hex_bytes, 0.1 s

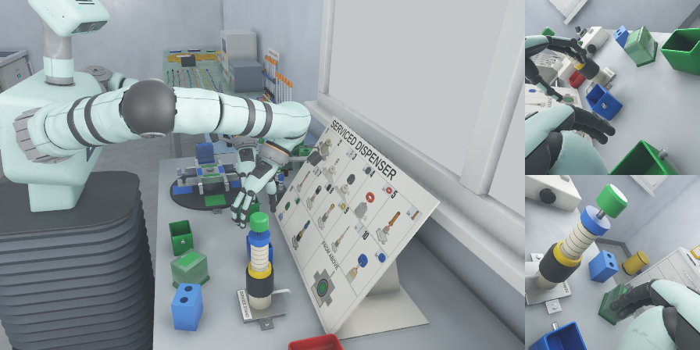R -12 422 649, 0 100 0, -77 -1 -64, 74, tips 12 -4 104, 18 82 105, 3 82 105. L -46 465 817, 0 100 0, -22 0 98, 73, tips 13 3 105, 18 -82 105, 4 -82 105. Base. Camera 544, 0 45 89, 100 1 0

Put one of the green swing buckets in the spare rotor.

81B7F889580180298F17D80080080080080080080080080080080080080080080017F800800800800800800800800800800800800
